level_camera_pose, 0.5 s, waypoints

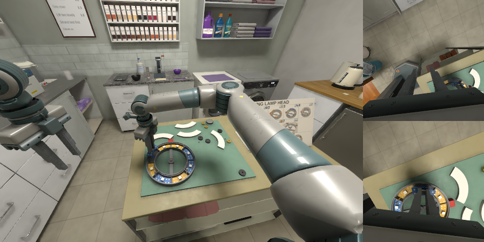R -159 499 429, 0 100 0, 31 0 95, 13. L -369 337 245, 0 100 0, 9 0 100, 44. Base. Camera 1428, 0 60 80, 100 0 0
R460625357500600500531500595013 L408584311500600500509500600044 B500500500

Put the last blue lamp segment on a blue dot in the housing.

R461634358500600500531500595010
